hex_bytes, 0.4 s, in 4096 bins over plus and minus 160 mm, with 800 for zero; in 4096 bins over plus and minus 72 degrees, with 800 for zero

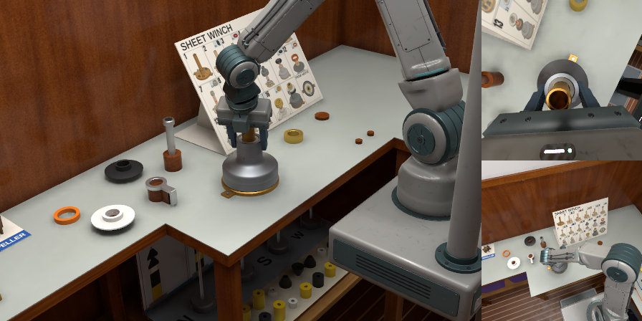R -11 705 1341, 8 94 32, 97 1 -24, 58. Base. Camera 806, -2 49 87, 100 4 0

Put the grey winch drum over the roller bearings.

7FD7F880C7F87F87FC56B800800800
